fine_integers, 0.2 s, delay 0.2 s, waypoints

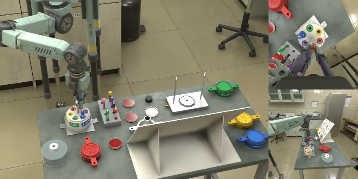R 688 161 106, -1 0 -100, -39 -92 0, 11. Camera 1940 405 1317, -74 -1 -67, -4 100 2
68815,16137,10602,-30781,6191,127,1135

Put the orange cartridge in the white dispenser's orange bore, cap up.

68825,16141,10658,-30828,6024,9,1751
